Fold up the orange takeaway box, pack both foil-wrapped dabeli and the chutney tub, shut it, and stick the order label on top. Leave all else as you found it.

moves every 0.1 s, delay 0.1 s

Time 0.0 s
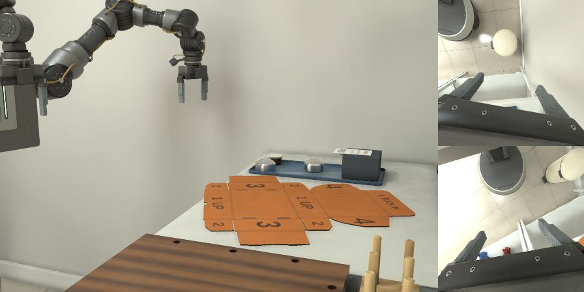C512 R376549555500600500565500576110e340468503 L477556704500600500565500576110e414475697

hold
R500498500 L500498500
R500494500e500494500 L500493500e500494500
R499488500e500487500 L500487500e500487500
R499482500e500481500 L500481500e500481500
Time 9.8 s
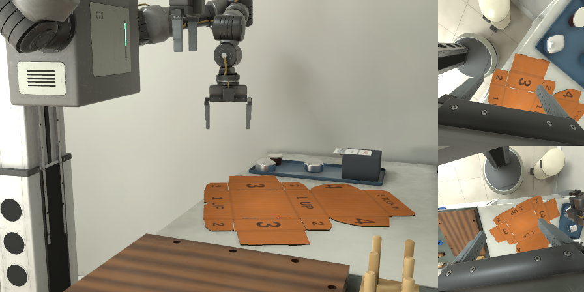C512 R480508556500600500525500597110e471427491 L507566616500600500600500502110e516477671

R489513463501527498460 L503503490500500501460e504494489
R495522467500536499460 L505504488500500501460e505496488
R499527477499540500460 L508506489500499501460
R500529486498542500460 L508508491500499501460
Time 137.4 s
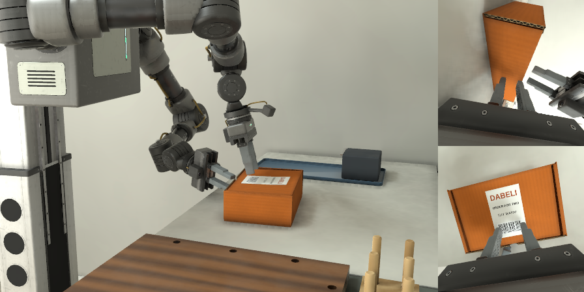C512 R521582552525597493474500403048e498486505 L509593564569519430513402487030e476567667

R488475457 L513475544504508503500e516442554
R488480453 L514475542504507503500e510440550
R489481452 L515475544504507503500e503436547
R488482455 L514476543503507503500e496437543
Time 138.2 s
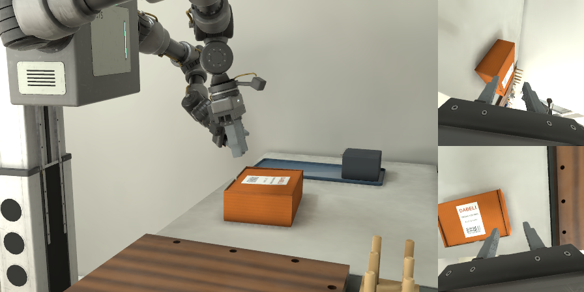C512 R512564518525597493474500403051e490469471 L519574599552531421517405474050e479519706

R500501499
hold
hold
hold
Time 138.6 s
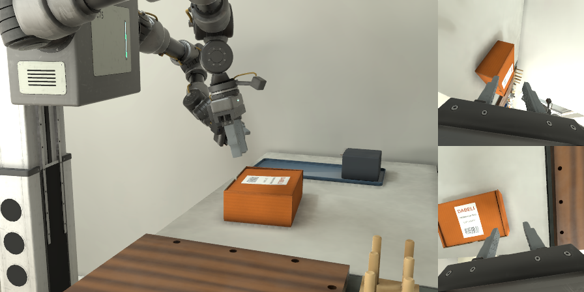C512 R512564517525597493474500403051e490469469 L520574599552531420517405474050e478518707

hold
R500500499 L500500499
hold
hold
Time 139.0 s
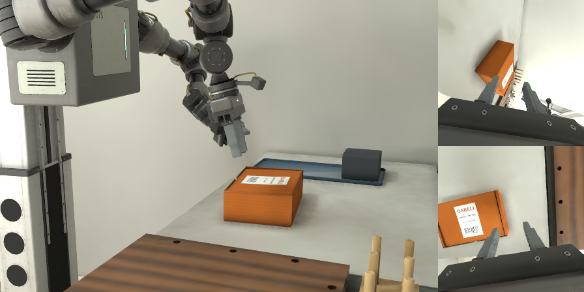C512 R512564517525597493474499403051e490469469 L520574599552531420517405474050e479518706

hold
hold
hold
hold
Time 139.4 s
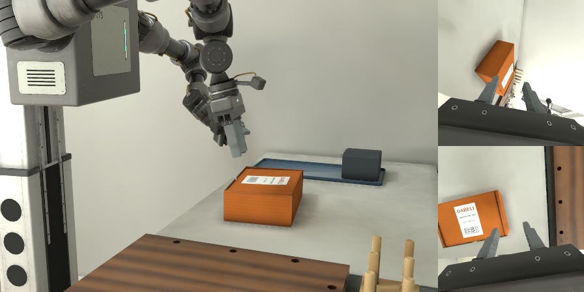C512 R512564517525597493474500403051e490469469 L520574599552531420517405474050e479518706

hold
hold
hold
hold
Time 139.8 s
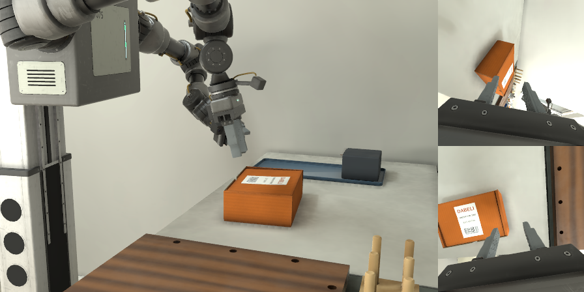C512 R512564517525597493474500403051e490469469 L520574599552531420517405474050e479518706

done
